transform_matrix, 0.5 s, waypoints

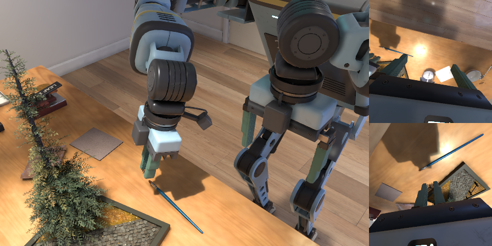R 647 -58 81, 21 -16 -97, 41 91 -6, 16. L 558 171 202, 0 0 -100, 0 100 0, 110. Camera 953 339 577, -57 -55 -61, -69 73 -1
right matrix: -0.890 0.406 0.207 0.647 0.380 0.912 -0.156 -0.058 -0.252 -0.061 -0.966 0.081; gripper: 0.016
left matrix: -1.000 -0.001 0.001 0.558 -0.001 1.000 0.001 0.171 -0.001 0.001 -1.000 0.202; gripper: 0.110

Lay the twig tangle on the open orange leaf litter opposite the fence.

right matrix: -0.898 0.258 0.357 0.715 0.192 0.958 -0.211 -0.030 -0.397 -0.121 -0.910 0.062; gripper: 0.014
left matrix: -1.000 -0.001 0.001 0.558 -0.001 1.000 0.000 0.171 -0.001 0.000 -1.000 0.202
